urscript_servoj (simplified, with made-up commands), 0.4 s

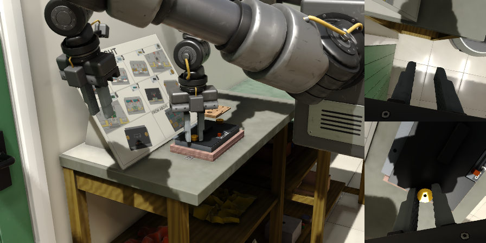R joints 105 -11 -106 95 -70 13 61, 426 71 48, 0 0 -100, -70 -71 0, 19. L joints 133 52 -125 113 -67 31 -116, 473 330 187, 2 -26 -97, -100 -5 0, 27. Torso joints 683. Base. Camera -169 944 486, 55 -76 -35, -82 -58 -3
right: servoj([1.8371, -0.1956, -1.8455, 1.6582, -1.2229, 0.2342, 1.0679])
right: rq_move(210)
left: servoj([2.3269, 0.9115, -2.1748, 1.9642, -1.1672, 0.5392, -2.0263])
left: rq_move(192)
set_torso([0.683])
set_base([0.000, 0.000, 0.0000])

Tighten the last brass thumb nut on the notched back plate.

right: servoj([1.8383, -0.1978, -1.8451, 1.6532, -1.2266, 0.2340, 1.9321])
right: rq_move(222)
left: servoj([2.3260, 0.9113, -2.1753, 1.9633, -1.1669, 0.5391, -2.0271])
set_base([0.000, 0.000, 0.0003])
